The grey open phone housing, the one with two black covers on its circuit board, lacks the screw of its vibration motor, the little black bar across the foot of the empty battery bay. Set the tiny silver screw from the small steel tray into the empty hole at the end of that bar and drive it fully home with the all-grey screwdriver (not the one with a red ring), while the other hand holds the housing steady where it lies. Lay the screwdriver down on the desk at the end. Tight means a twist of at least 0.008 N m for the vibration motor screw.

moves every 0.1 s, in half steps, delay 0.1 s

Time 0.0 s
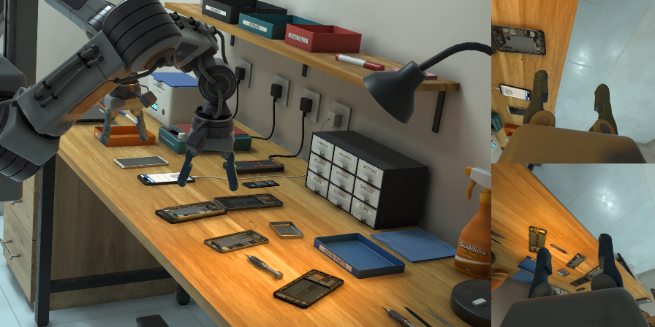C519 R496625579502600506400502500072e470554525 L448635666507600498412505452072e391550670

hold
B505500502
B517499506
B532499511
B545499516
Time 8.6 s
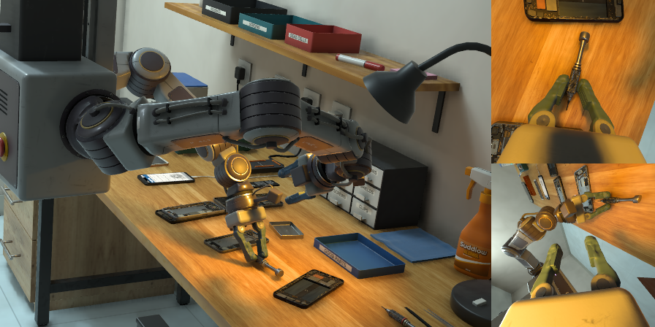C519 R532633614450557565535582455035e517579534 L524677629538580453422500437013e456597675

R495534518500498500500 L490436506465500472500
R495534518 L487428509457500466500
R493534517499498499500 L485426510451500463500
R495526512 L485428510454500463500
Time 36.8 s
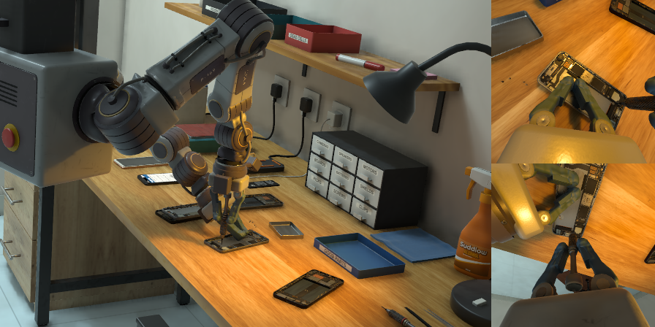C519 R505665645500600500600500497012e502560611 L517679659570564467457500410000e429611691

R498500501500344500500
R498500501500346500500
R498500501500346500500
R498500501500346500500
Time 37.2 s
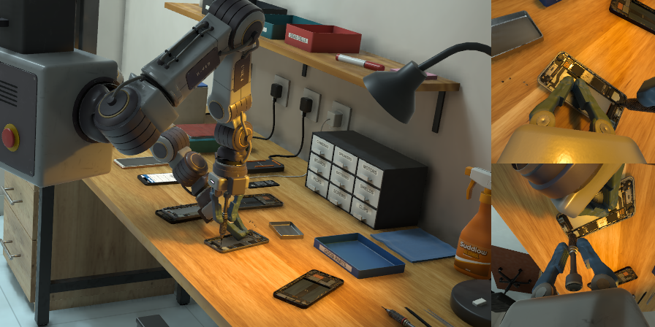C519 R505665645500600500574500567012e498558614 L517679659569564467457500410000e429611691

R498500501500344500500
R497500499500344500500e473494518
R497500499500344500500
R497500499500350500500
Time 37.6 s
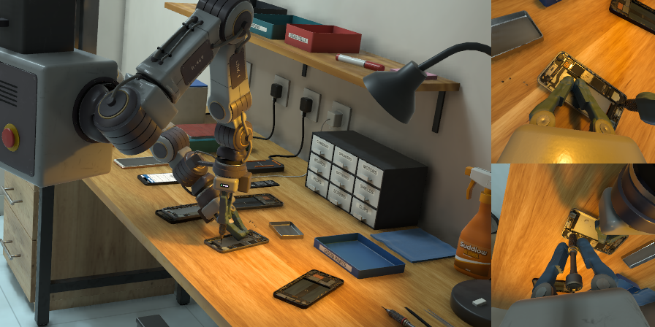C519 R505665646500600500496500600012e493557617 L517679659569564467457500410000e429611691

R497500499500380500500
R497500499500416500500
R499500498500452500500
hold
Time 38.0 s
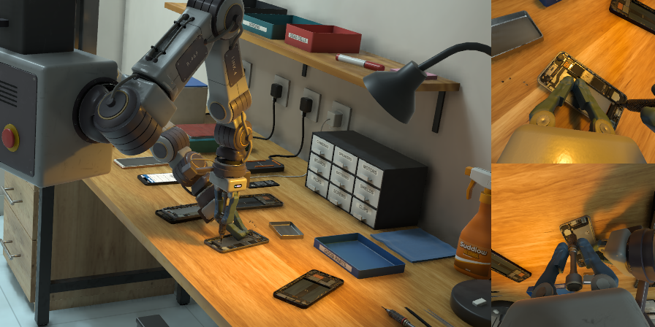C519 R504665646500600500437500577012e490556620 L517679659569564467457500410000e429611691

hold
hold
hold
hold
R497504499
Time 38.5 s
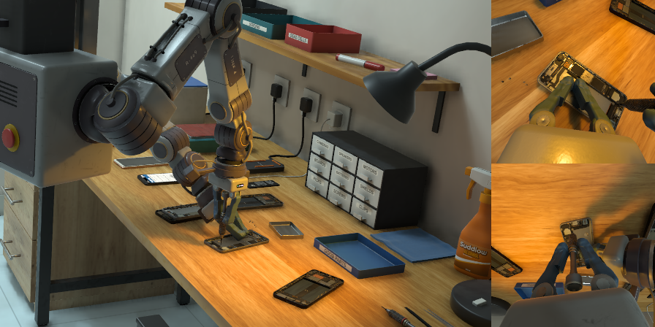C519 R505665645500600500432500573012e490556620 L517679659569564467457500410000e429611691

R497506499
R497508499
R500506500502502499500
R500504500502520499500
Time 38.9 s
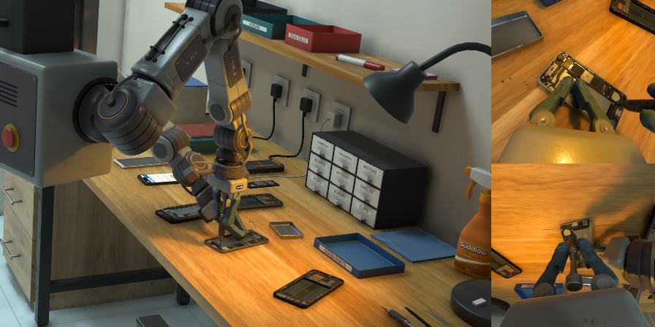C519 R504666645500600500432500573012e490557620 L517679659569564467457500410000e429611691

R500502500500546500500
R500502500500584500500
R500502500500618500500e528506484
R500502500499640498500
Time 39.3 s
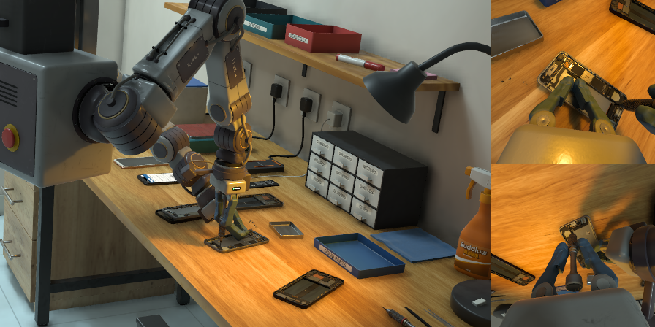C519 R505667645500600500475500597012e492557619 L517679659569564467457500410000e429611691

R502500499500650500500
R502500499500654500500
R502500499500654500500
R502500499500654500500e531512478
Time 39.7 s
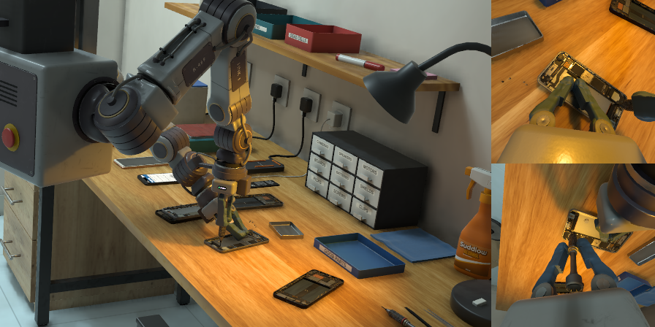C519 R505667645500600500548500588012e497558616 L517679659569564467457500410000e429611691

R500500500500654500500
R500500500500654500500
R500500500500656500500
R500500500500656500500
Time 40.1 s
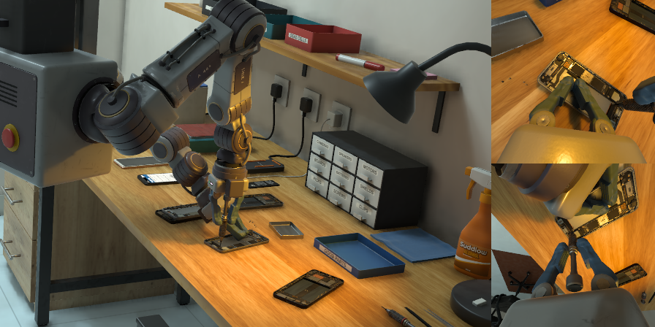C519 R505667645500600500598500520012e502560612 L517679659570564467457500410000e429611691

R500500500502656499500
R499500498502654499500
R499500498502654499500
R499500498500654500500e528520479
